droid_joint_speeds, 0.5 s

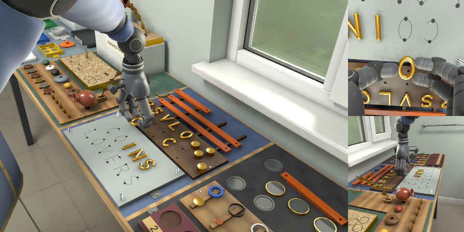R joints 139 3 -110 113 -54 38 81, 545 184 35, 2 0 -100, -54 84 -1, 23, tips 0 -24 159, 15 22 160, -15 22 160. Torso joints 337. Base. Camera 596 -679 623, 6 83 -55, 100 -6 2

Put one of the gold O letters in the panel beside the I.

[-0.01, 0.12, 0.06, 0.28, 0.03, -0.11, 0.17, 0.95, 0.000, 0.004, -0.002, 0.000, -0.002, 0.000, 0.000, -0.004, -0.001, 0.000, 0.000, 0.000, 0.000]
